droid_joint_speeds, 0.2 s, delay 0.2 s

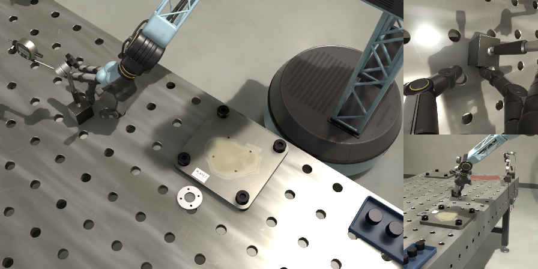R joints -58 71 20 58 -61 31 115, 505 913 51, 40 39 -83, 92 -19 35, 29, tips 0 -28 176, 30 122 159, 0 25 178, -30 122 159. Torso joints 562. Camera -181 1419 1298, 27 -42 -87, -82 -58 3

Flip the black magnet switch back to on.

[0.00, -0.04, -0.01, 0.04, 0.00, 0.00, 0.02, 0.90, 0.000, 0.000, 0.000, 0.000, 0.000, 0.000, 0.000, 0.000, 0.000, 0.000, 0.000, 0.000, 0.000]
